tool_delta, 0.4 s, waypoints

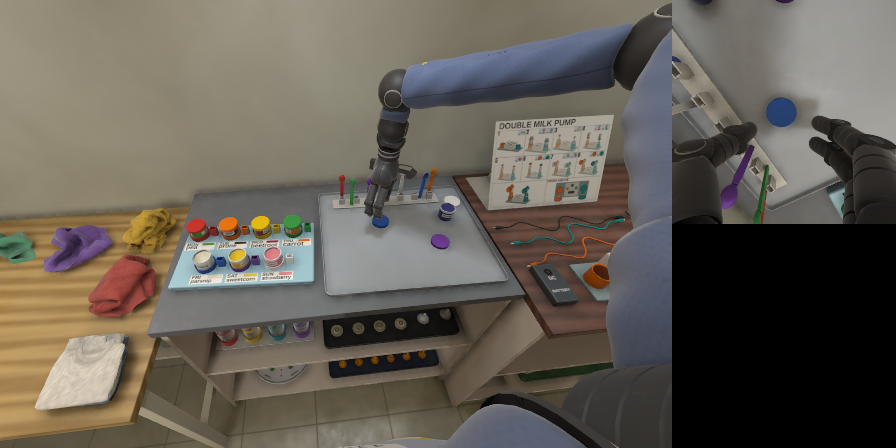R 141 631 691, -1 100 -1, -48 -2 -88, 70, tips 0 -47 177, 15 46 178, -15 46 178. Base. Head -15 46. Camera 719, 0 72 69, 100 0 0

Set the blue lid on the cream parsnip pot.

R508494540501500505501t500500500i500501500m500500500 B500500500
